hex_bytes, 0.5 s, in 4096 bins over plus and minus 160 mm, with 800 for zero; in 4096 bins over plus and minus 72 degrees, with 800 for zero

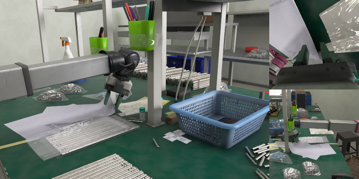R -96 292 884, -37 93 -5, 92 37 12, 36. Camera 338, -1 26 96, 100 2 0

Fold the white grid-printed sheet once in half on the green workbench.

7F57EB8E58098037FE9F4
